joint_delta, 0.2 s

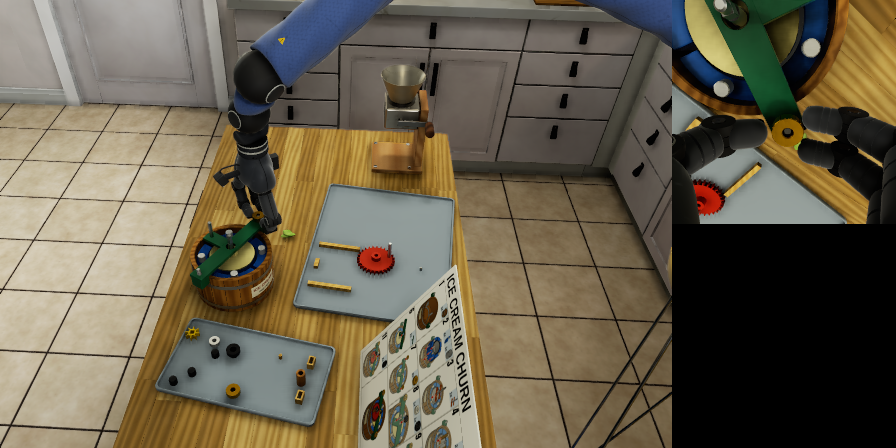R joints 109 22 -142 79 -49 25 -164, 918 -252 115, 0 0 -100, 67 -74 0, 26, tips 0 -25 159, 15 24 160, -15 23 160. Torso joints 872. Base. Camera 581 627 947, 14 -73 -67, -98 -20 1

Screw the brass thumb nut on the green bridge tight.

R496502509496492498499492t500505500i500495500m500496501 B500500500
